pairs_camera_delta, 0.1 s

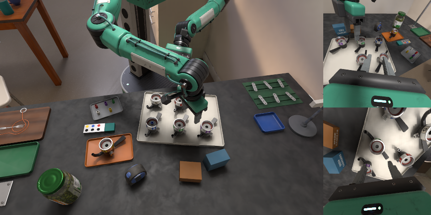R 112 23 670, 11 55 83, -51 -68 52, 64. L 43 -143 749, -31 95 -10, -94 -28 21, 34. Camera 655, 0 -61 -79

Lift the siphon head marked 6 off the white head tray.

R: position x=+41 y=+8 z=-10 rotation rx=+2.2 ry=+8.5 rz=+2.3 | L: position x=+0 y=+0 z=+0
